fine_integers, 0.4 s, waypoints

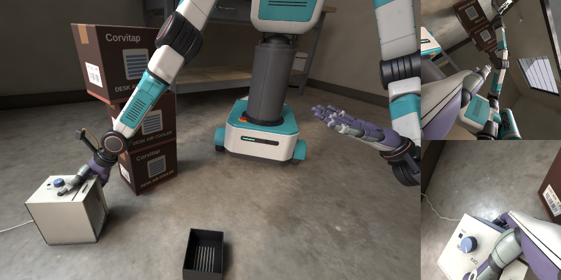R 588 -524 126, 80 -28 -53, -59 -50 -63, 93, tips 27 -21 117, 21 107 117, 4 109 120, -12 110 117, -28 105 96. L 419 187 456, 4 -35 94, 33 89 32, 27, tips 56 -104 74, 27 -141 92, 5 -150 97, -17 -142 92, -40 -121 80. Camera 919 -44 575, -85 -19 -49, -24 97 5
58847,-52397,12636,-21207,14243,-13708,9310,2664,-2114,11693,2132,10731,11686,372,10886,12035,-1228,10952,11684,-2803,10491,9575,41902,18730,45641,3479,1026,-3292,2660,5573,-10356,7437,2689,-14064,9164,487,-14968,9717,-1720,-14166,9233,-4003,-12103,8018

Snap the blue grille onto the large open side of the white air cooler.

58000,-52157,12328,-21632,14358,-13444,9310,-362,300,11896,2126,10733,11715,365,11014,12015,-1222,10904,11741,-2797,10496,9570,41984,18666,45626,3501,1091,-3253,2675,5523,-10438,7456,2681,-14061,9168,471,-14904,9781,-1711,-14161,9239,-4001,-12049,7990
